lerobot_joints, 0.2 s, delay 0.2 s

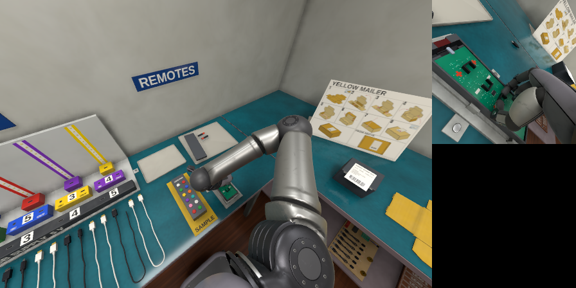R joints 110 59 47 136 -113 -103 169, 341 -245 26, 5 -3 -100, -1 -100 3, 5, tips 14 26 90, 15 50 92, 5 38 53, -9 36 47. Torso joints 717. Base. Head -36 47. Camera 115 -49 590, 55 -40 -73, -59 -81 0
{"j1.pos": 110.0, "j2.pos": 59.2, "j3.pos": 46.9, "j4.pos": 136.3, "j5.pos": -113.2, "j6.pos": -102.5, "j7.pos": 168.5, "grip.pos": 6, "thumb_x.pos": 14.2, "thumb_y.pos": 26.4, "thumb_z.pos": 90.0, "index_x.pos": 15.2, "index_y.pos": 50.4, "index_z.pos": 91.7, "middle_x.pos": 5.4, "middle_y.pos": 37.8, "middle_z.pos": 52.5, "ring_x.pos": -9.0, "ring_y.pos": 35.5, "ring_z.pos": 46.9, "t1.pos": 717.2, "forward.pos": 0.0, "left.pos": 0.0, "turn_left.pos": 0.0, "pan.pos": -36.1, "tilt.pos": 46.8}

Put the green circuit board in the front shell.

{"j1.pos": 110.0, "j2.pos": 59.2, "j3.pos": 46.7, "j4.pos": 136.4, "j5.pos": -113.4, "j6.pos": -102.5, "j7.pos": 168.7, "grip.pos": 14, "thumb_x.pos": 14.4, "thumb_y.pos": 21.7, "thumb_z.pos": 90.2, "index_x.pos": 15.2, "index_y.pos": 54.8, "index_z.pos": 91.8, "middle_x.pos": 5.4, "middle_y.pos": 37.8, "middle_z.pos": 52.4, "ring_x.pos": -9.1, "ring_y.pos": 35.0, "ring_z.pos": 46.9, "t1.pos": 717.2, "forward.pos": 0.0, "left.pos": 0.2, "turn_left.pos": 0.0, "pan.pos": -36.1, "tilt.pos": 46.8}
